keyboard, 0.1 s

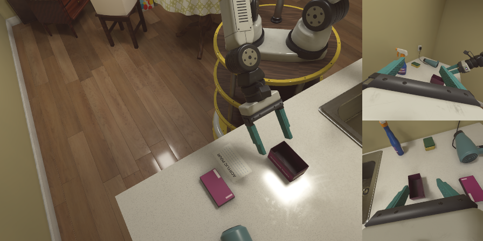R 202 661 358, 34 72 -61, -87 0 -49, 86. L 533 517 453, -55 7 -83, -83 4 56, 110. Camera 785, -9 82 57, 99 11 0

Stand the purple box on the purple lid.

R> d10 f3 w3
